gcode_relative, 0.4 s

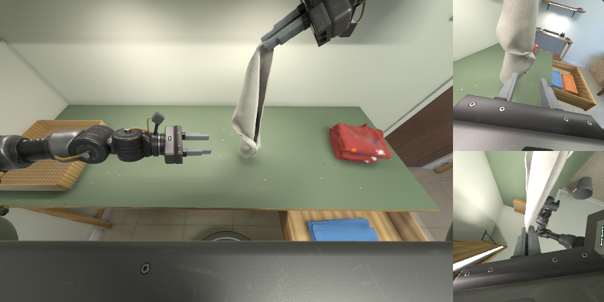R 486 -87 1261, 7 80 -60, -85 -27 -45, 3. L 418 65 1008, 20 -95 -24, -98 -21 0, 45. Base. Head 0 54. Camera 123 0 1383, 58 0 -81, 0 -100 0

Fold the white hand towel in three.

T1 G91 G1 X-2.5 Y0.2 Z5.9 A-3.5 B-10.1 C8.2 S0.0
